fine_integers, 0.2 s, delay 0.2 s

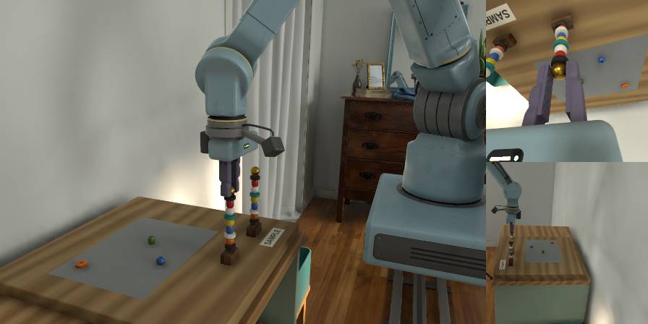R 403 291 922, -1 0 -100, 8 100 0, 16. Base. Camera 135 881 1144, 36 -89 -26, -92 -38 1
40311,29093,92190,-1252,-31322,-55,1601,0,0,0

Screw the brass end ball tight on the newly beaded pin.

40847,28735,92202,-14581,-27701,62,648,1,6,0
